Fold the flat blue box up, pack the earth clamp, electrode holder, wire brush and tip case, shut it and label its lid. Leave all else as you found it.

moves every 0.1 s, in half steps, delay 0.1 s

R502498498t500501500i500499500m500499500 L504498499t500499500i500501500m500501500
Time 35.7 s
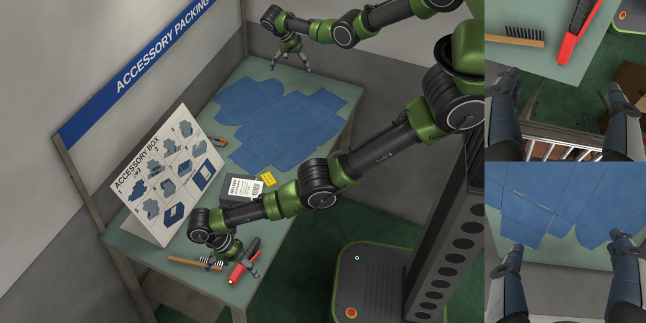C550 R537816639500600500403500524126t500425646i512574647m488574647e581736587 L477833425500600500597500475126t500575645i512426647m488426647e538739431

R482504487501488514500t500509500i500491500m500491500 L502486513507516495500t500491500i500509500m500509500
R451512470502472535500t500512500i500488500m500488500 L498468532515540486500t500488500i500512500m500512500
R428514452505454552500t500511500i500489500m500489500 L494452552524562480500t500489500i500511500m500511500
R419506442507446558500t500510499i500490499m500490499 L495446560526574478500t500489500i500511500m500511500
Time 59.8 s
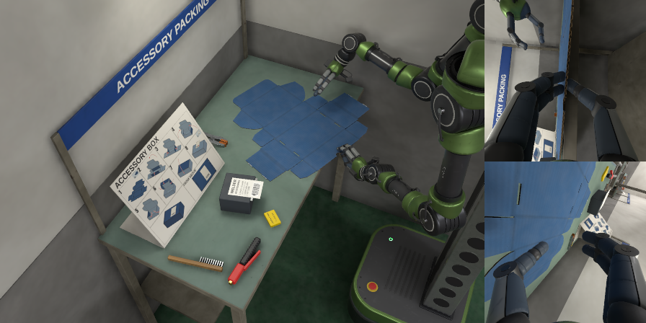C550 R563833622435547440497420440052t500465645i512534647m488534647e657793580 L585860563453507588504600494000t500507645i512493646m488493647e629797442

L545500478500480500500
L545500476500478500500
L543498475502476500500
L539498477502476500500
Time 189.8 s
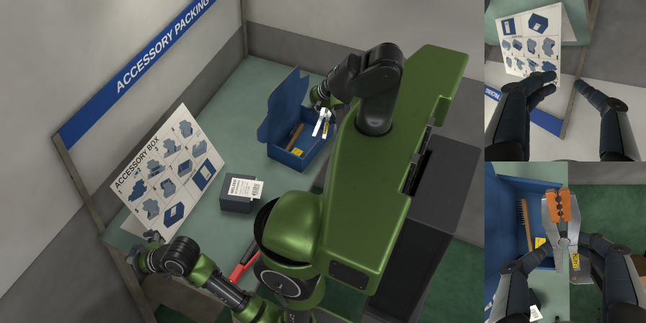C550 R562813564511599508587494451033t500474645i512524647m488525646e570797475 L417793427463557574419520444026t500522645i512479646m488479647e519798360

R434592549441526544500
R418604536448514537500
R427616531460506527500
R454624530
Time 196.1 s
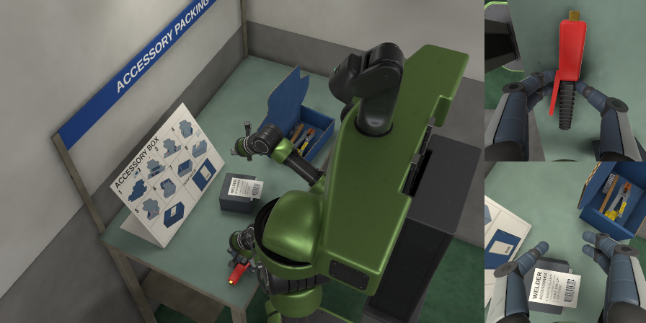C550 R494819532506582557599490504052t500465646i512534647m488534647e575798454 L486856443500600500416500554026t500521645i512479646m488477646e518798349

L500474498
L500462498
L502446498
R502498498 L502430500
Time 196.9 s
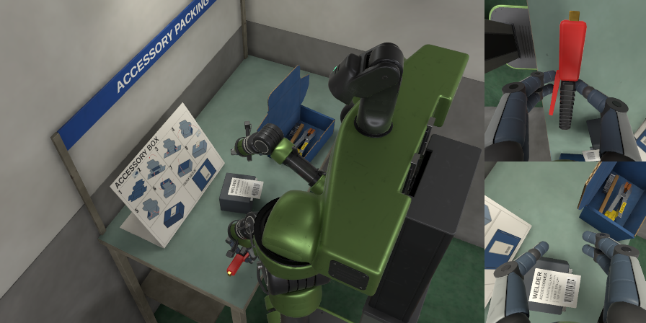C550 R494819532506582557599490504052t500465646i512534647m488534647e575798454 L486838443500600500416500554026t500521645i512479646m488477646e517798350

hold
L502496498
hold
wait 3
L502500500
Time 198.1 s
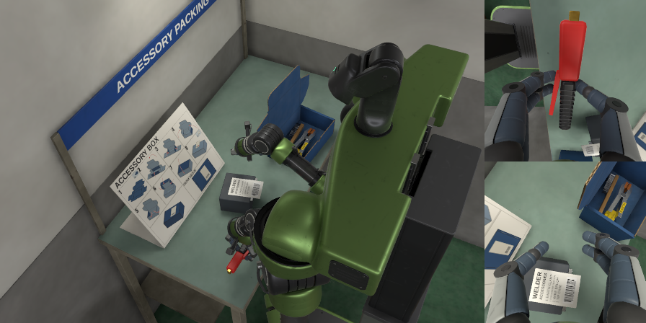C550 R495819531506582557599490504052t500465646i512534647m488534647e577798453 L484837444500600500416500554026t500521645i512479646m488477646e517798351

R577500455 L376458562497492506500
L368456567495492505500
L365456570493496505500
L369458567491498504500
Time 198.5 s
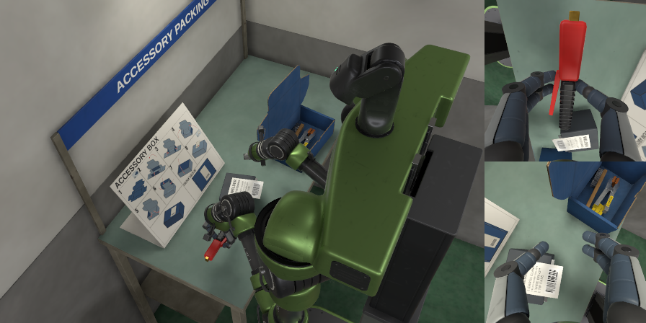C550 R505819526505582557599490504052t500465646i512534647m488534647e586796446 L462830455498600497413499550026t500521645i512479646m488477646e511798371

L408470546
hold
L491492502500500502500
hold
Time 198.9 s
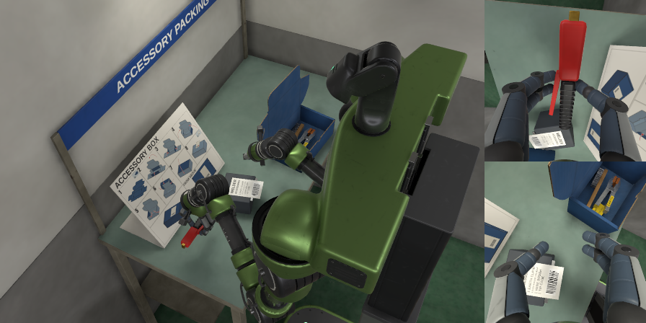C550 R505819526506582557599490504052t500465646i512534647m488534647e586796446 L450827461497600494413500550026t500521645i512479646m488477646e505796381

hold
L500498498
hold
hold
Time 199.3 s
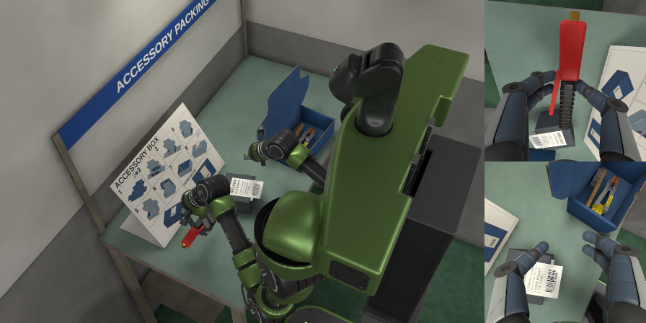C550 R505819526506582557599490504052t500465646i512534647m488534647e586796446 L450827460497600494413500550026t500521645i512479646m488477646e505796381

R500500498 L500498498
hold
hold
B500498500
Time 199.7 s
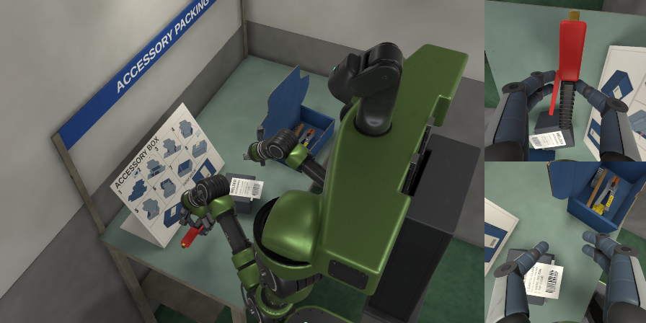C550 R505819526506582557599490504052t500465646i512534647m488534647e586796446 L450827460496600494413500550026t500521645i512479646m488477646e505796381

B498493499
B496486498
L504496503 B494478497
B492470496
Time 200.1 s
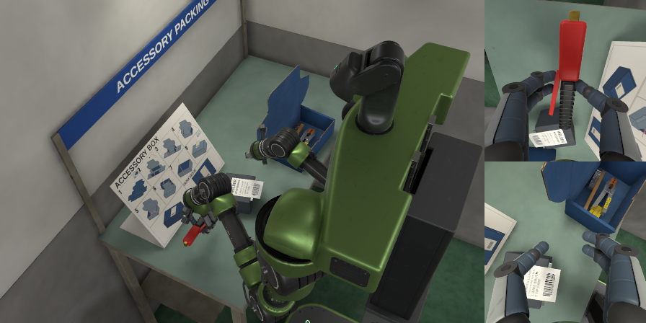C550 R509819530506582557599490504052t500465646i512534647m488534647e590796450 L454827464497600494413500550026t500521645i512479646m488477646e509796386

B490463496
B488457495
B487452494
Lt500479492i500519493m500519494 B485447493
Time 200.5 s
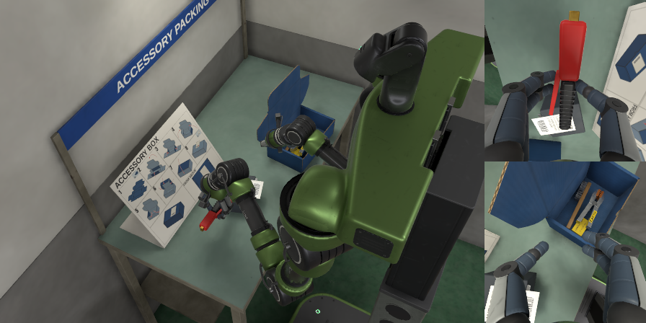C550 R525819544507582557599490502052t500465646i512534647m488534647e604796462 L468827480496600494414500551026t500521645i512479646m488477646e522796400

B484443493
B483439492
B483436491
B482433491
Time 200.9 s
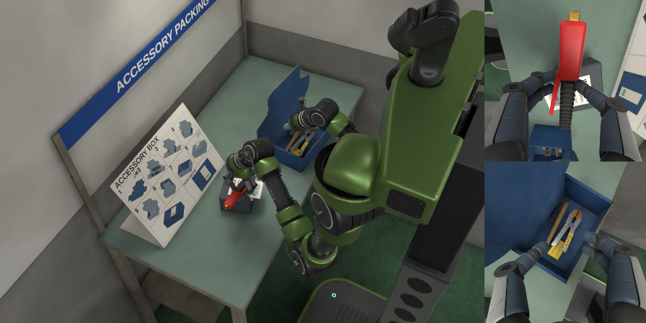C550 R547819564508582556600490500052t500465646i512534647m488534647e625796480 L490827501496600494415500553026t500521645i512480646m488477646e541796420

R502500500 B481432492
B481432492
B481433491
B482435491
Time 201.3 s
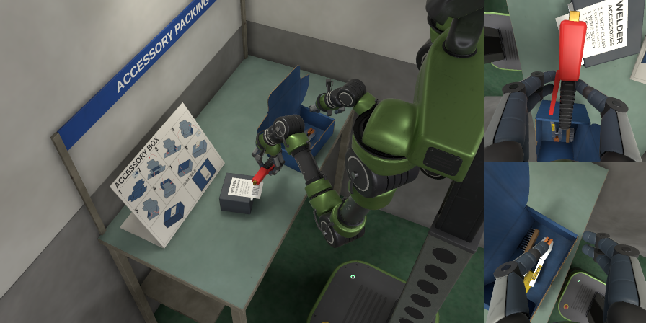C550 R573819586510582556599490497052t500465646i512534647m488534647e648796500 L514827525496600494417500556026t500521645i512480646m488477646e563796442

B483437492
B484440493
B484444493
B486449493
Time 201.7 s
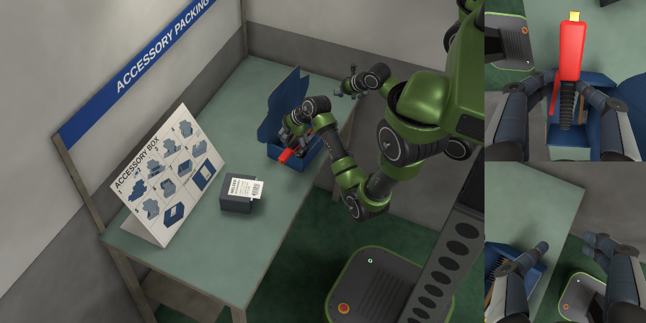C550 R597820605511582556599490495052t500465646i512534647m488534647e670796517 L536827545496600494418500557026t500521645i512480646m488477646e584796461

B488454494
B489460495
B490467496
B493474497
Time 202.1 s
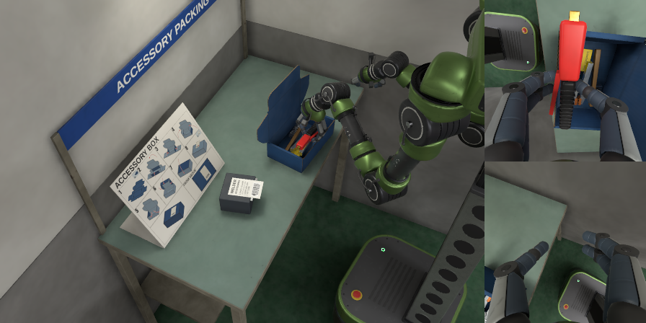C550 R613820617512582556599490493052t500465646i512534647m488534647e685796528 L552827558496600494419500559026t500521645i512480646m488477646e598796473

B495481497
B497488498
hold
hold
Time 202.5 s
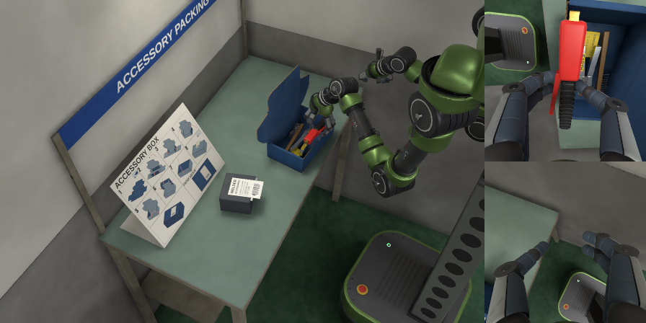C550 R619820621512582556599490493052t500465646i512534647m488534647e690796532 L557827562496600494419500559026t500521645i512480646m488477646e602796477

L494498501
L469502525
L444512551502498500500
L438538549
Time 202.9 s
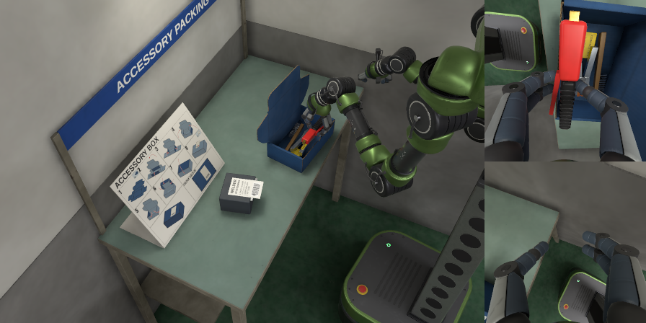C550 R618819620512582556599490493052t500465646i512534647m488534647e689796532 L552828566496600495419500559026t500521645i512480646m488477646e600795481

L449568531500500500500
L466586506
L477588494
L486576489
